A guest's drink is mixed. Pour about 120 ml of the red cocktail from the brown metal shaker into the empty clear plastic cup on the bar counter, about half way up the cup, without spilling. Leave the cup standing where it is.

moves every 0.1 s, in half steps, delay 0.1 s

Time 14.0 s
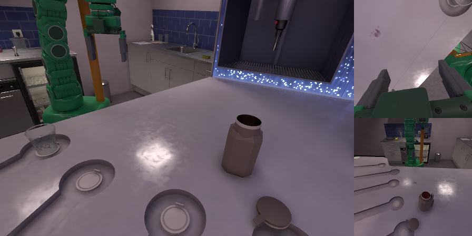C530 R439536414500600500400500502094e391461460

hold
R508502499498500499500
R520504500496500499500
R540508501490498500500
R563512501484496498500
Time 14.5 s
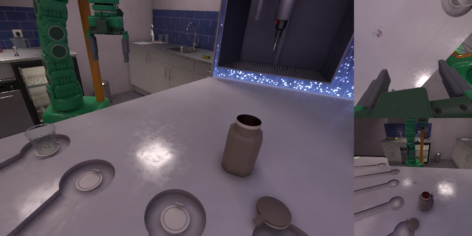C530 R442537414500600498400501502094e392461461

R581518500475494496500
R592520499469494494500
R592518499467494494500
R586516497464494494500
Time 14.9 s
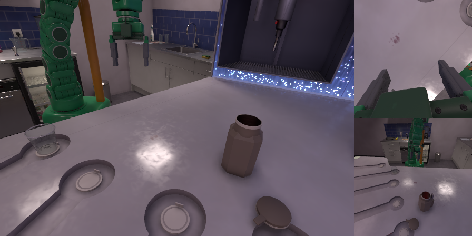C530 R460541414503598479400502497094e405466468

R582514496462492493500
R581512494463492492500
R576510494465492493500
R575510492465492493500
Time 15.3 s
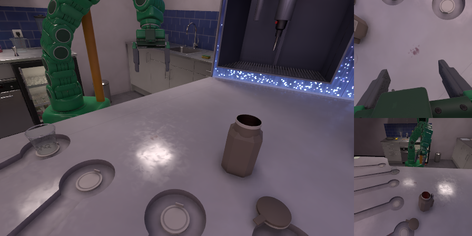C530 R478544412508589455400504492094e418474481

R573510491463492492500
R573510488462492493500
R573512488464494494500
R573512488465492493500
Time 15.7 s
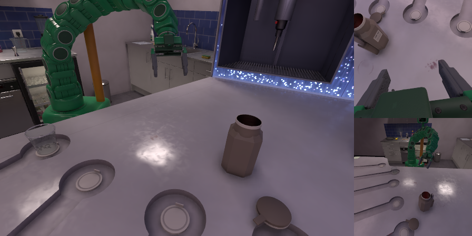C530 R494545410513573433401505485094e429486491

R574512487465492493500
R578512485463492492500e541576512
R579514480464492494500e544572499
R583514478464492494500e547570486
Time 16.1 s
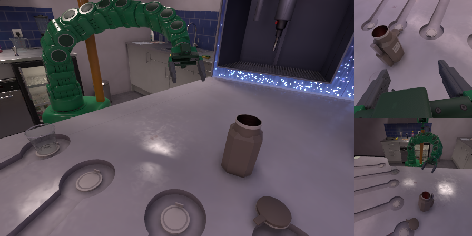C530 R511548406519553417402504480094e438502495

R578514478468492493500e543566475
R567512473474492495500e536564464
R562512472475492496500e530564455
R560510468478494496500e534556450
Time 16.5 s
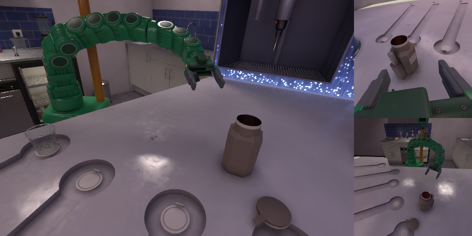C530 R527551401524533409403501475094e448516489

R555514462484496495500e537544450
R552514459487496497500e538538451
R541512454491496498500e534530450
R534516450496498499500e527528450
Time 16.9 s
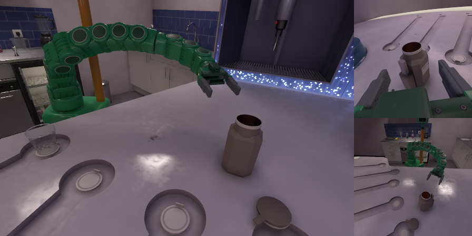C530 R539554393527522406404500472094e456526477

R522510459
R512506471
R504498485
hold
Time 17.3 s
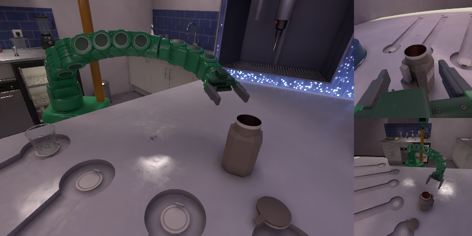C530 R543556385527521406404500472094e461531468

hold
R500500500
hold
R503502490
R507504475
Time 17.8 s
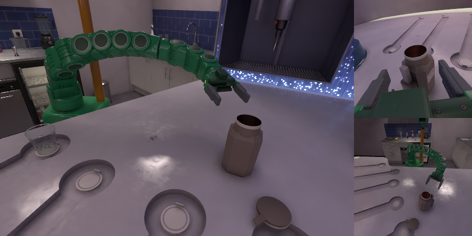C530 R543556385528521406404500472094e461531468

R508508451
R509508426
R512506416
R516508421
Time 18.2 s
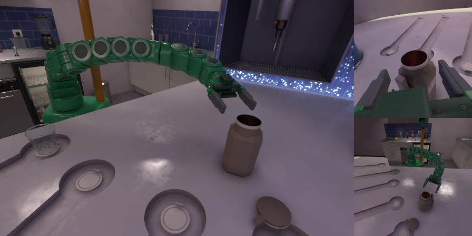C530 R545558372527521406404500472094e463536458

R515512433
R515508448
R510508462
R506502479
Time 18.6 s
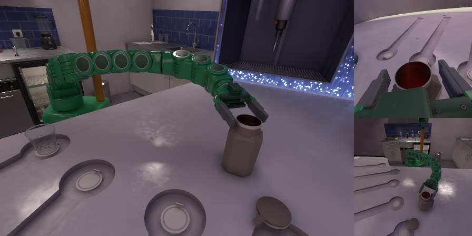C530 R548560359527522406404500472094e466544446

R501500488
hold
hold
R500500500500500500460
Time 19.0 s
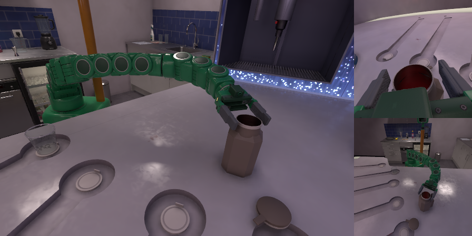C530 R549561357527521406404500472094e467546443

R500500500500500500460
R500498500500500500460
R498498499500500500460
R498498499500500500490
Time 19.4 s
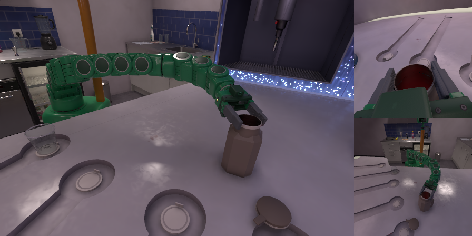C530 R549561357527521406404500472067e467546443

R498490499498500499490e500488503
R500476500498500499490
R502456501
R502442504
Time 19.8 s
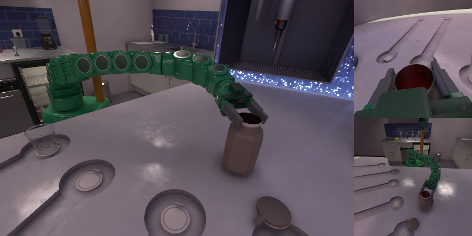C530 R549558357527521406404500472068e467544444

R499452502
hold
hold
R500496500
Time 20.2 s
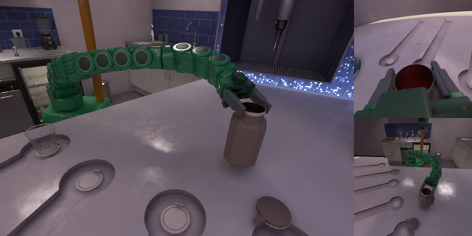C530 R549551357528521406404500472068e467540444

hold
hold
hold
hold
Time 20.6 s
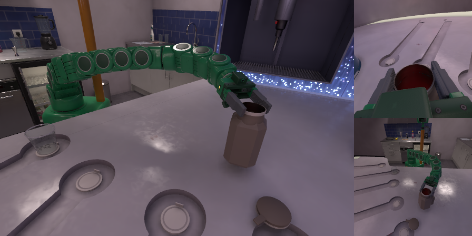C530 R549551357528521406404500472068e467540444

hold
R493498505500498500500
R486498512
R474494517500496500500
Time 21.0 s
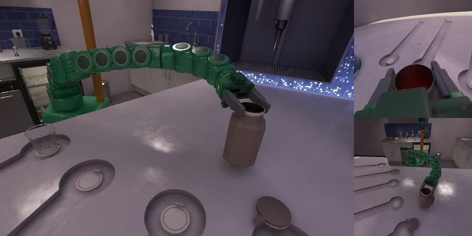C530 R548551358528520406404500471068e466539445

R466500521503496500500e460458525
R462498526501494498500
R461502528500494500500
R459498526500496500500
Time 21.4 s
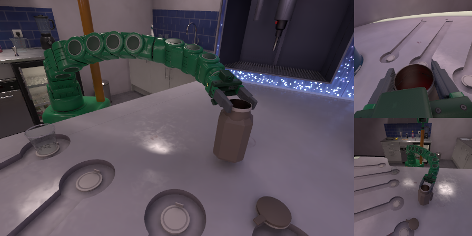C530 R540551363532520407406500467068e458530450

R459500526503496500500
R457500530503494500500e474460559
R453496531500494500500e475458564
R450500535500494500500e475464567
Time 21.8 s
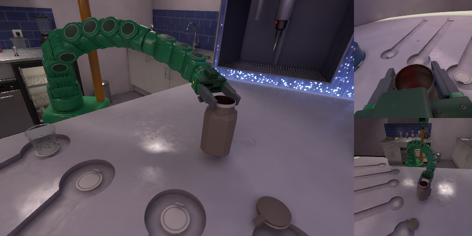C530 R531551369537521409407500462068e451522462

R448500538501494498500
R448502538501496498500
R454514533502496501500
R462520526500496500500
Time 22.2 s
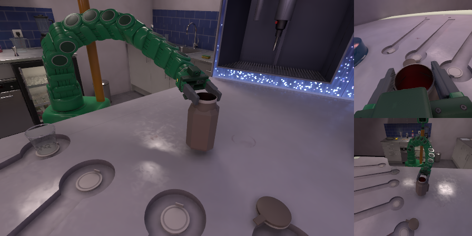C530 R520552377541520411409500458068e445517477

R471530518500498500500e491516531
R483528515500498500500e498512522
R490528510e501512511
R493522505e503512505
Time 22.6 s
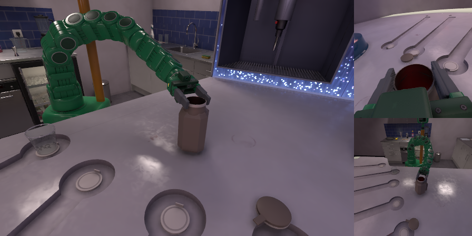C530 R514558381543521412410499456068e442520485

R499514502e503506500
R502508501e504500498
hold
hold
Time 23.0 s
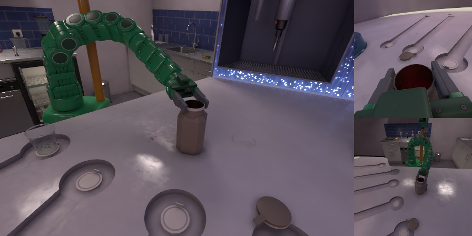C530 R514560380543520412410500456068e443522485

R500498500500500500500
hold
hold
hold
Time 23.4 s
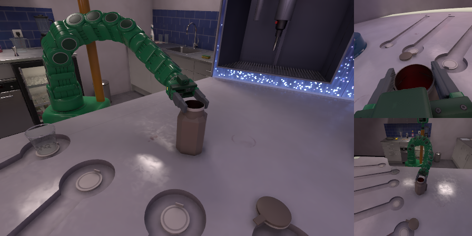C530 R514560380543520412410500456068e443521485

hold
R500498500
hold
hold
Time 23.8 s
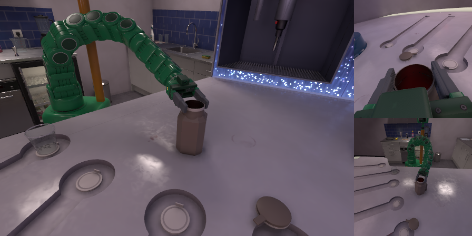C530 R514560380543520412410500456068e443521485

hold
R500500500500500500526
hold
hold
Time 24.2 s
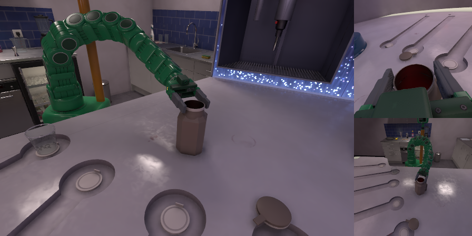C530 R514561380543520412410499456083e443521485

hold
hold
hold
Re501484496
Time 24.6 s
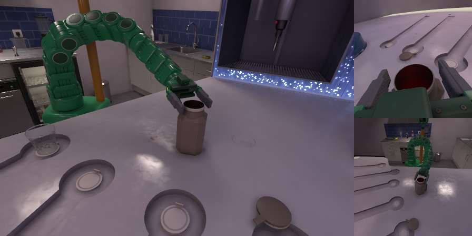C530 R514561380543520412410500456094e443521485

hold
R499502502502498501500e502482491
Re500480490
hold
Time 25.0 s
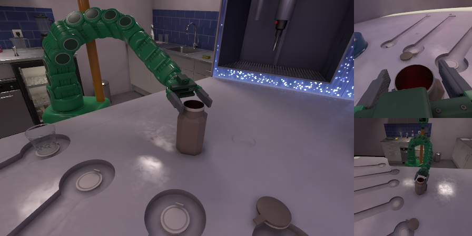C530 R514560380544521413411500455094e443518484

R498500499500502500500e503482487
Re502478484
R497502510
R493502525e496492522
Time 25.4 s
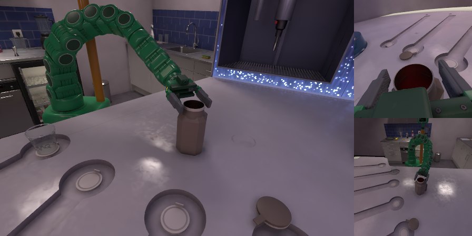C530 R513561380543521412410500455094e443515482

R484500543500502500500
R474498556502506501500
R472494562503510502500e486464545
R482490565510518503500e494448523
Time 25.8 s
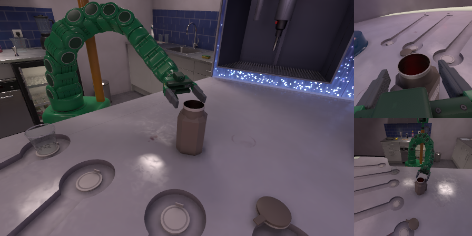C530 R509560391542521412410500457094e441513490

R489494563516528505500e507446511
R500504556519532508500e522462497
R509512547521534509500
R513522538521534506500
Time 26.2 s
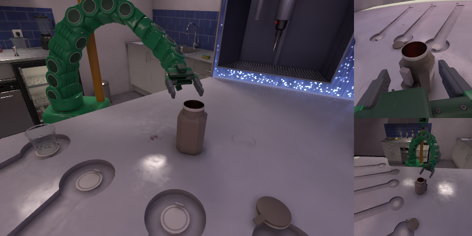C530 R508560403523534409403500475094e442503494

R518526532522534504500
R522532527522532502500
R524536524522532502500
R527540521520530500500
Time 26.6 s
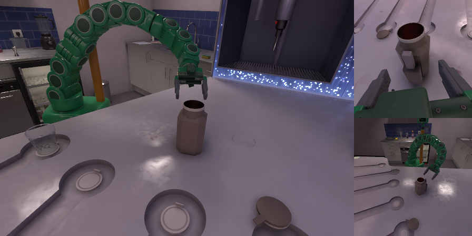C530 R513566410500549413400500500094e453504489

R526540515520528498500
R523538510517524498500
R519530508512518497500
R512524501508512499500
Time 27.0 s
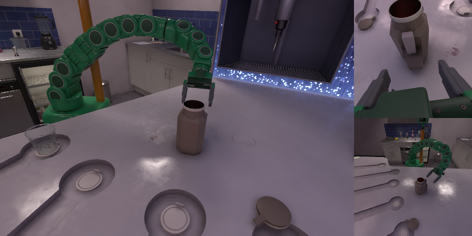C530 R518574413484562423402500520094e466513486

R506514499506506499500
R503504500
R503502500
hold
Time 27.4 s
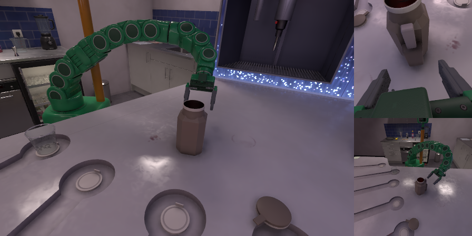C530 R519577413482565426403500524094e470517484

R500500500
hold
R498504493
R495512484
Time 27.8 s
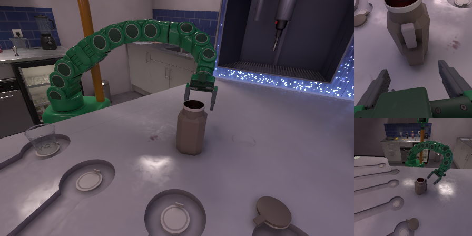C530 R520577413482564426403500524094e470517484

R487520467
R483528454
R484532449
R487534455500500500483
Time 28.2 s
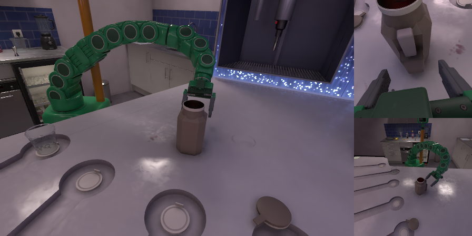C530 R517582405482564426403500524094e469518479

R488532463
R491526473
R495518481
R497510488
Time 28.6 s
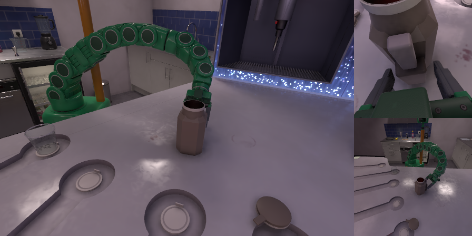C530 R515589398481564426403499524077e469522473

R499504494
hold
R501500498500500500460
R500498500500500500460
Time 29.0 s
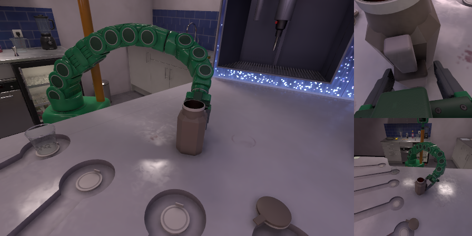C530 R514590397481564426403500524075e469522471

R500498500500500500460
R500500500500500500460
R500498500498500499490
R500488500500500497490
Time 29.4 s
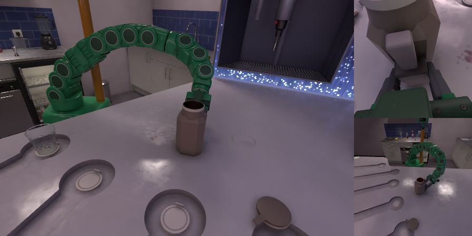C530 R514589397481564426403499524052e470523471

R500476500501500498490
R500456500
R502440501497500500500
R500456500
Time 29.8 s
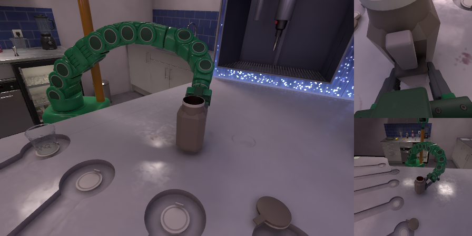C530 R515583397482566427403500524052e468520471

R498482499
hold
R499496502496500502500
R499494502
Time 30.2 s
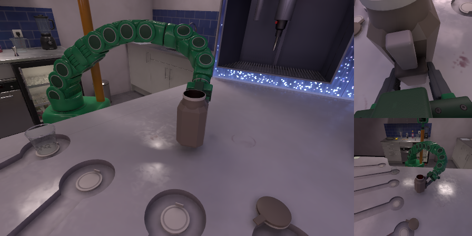C530 R514580397482565426403500524052e468517472

R497486500
R492478501497500500500
R469476501494504501500
R440476502494510501500
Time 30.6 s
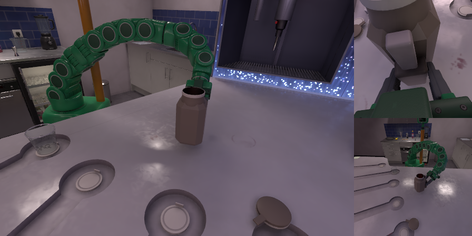C530 R513577397481564426403500524052e467516472

R413482501497516500500
R396488500497518500500
R389492499499520502500e441454484
R388494501502520501500e440456479
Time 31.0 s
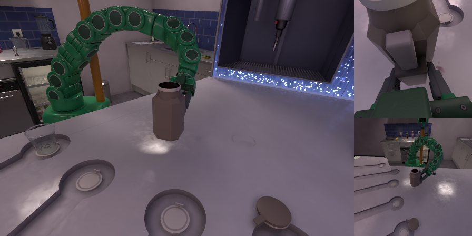C530 R493574397474563427406501534052e457507473

R386492503503520500500
R379494512506520499500
R386486510507522498500
R391482509509522495500
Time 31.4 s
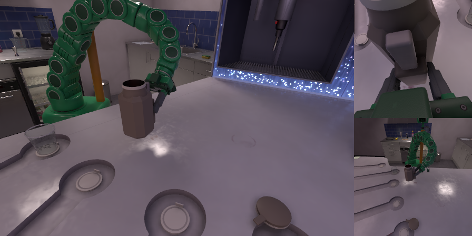C530 R469574398465566434412500547052e442496469

R392478512515520491500e404446458
R395472514519520489500e391444451
R399468515522520484500e385446453
R403468513524518483500e377450452
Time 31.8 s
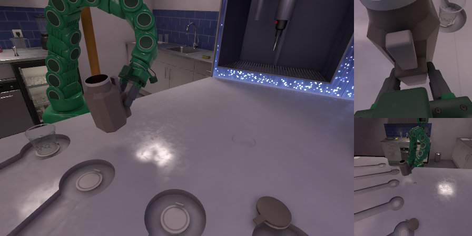C530 R446569401462577449420501560052e422485461

R413464513525514481500e373456451
R423464511526514480500e373466451
R429464510526512477500e373474451
R434468510526510477500e376484454
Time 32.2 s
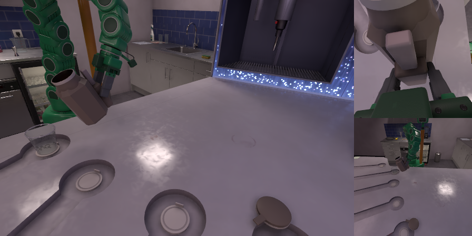C530 R428563404472591469427501568052e393476450

R442472506526508477500e382494456
R451476505525506474500e386506454
R464492504525504474500e397520453
R475508503525502474500e413534452
